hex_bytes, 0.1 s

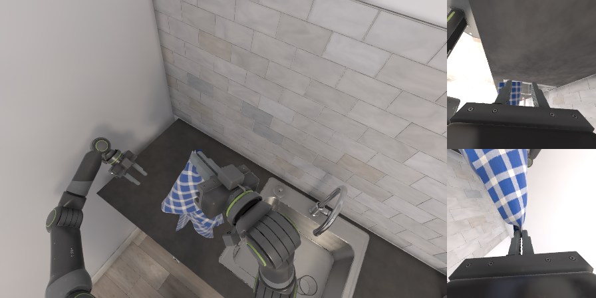R -29 405 247, -60 18 78, -79 -28 -55, 4. L -309 918 457, 64 71 -29, 41 0 91, 40. Camera 1267, 5 83 56, 100 -6 0

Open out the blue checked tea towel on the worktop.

800800800800800800F30800800800800800800A23
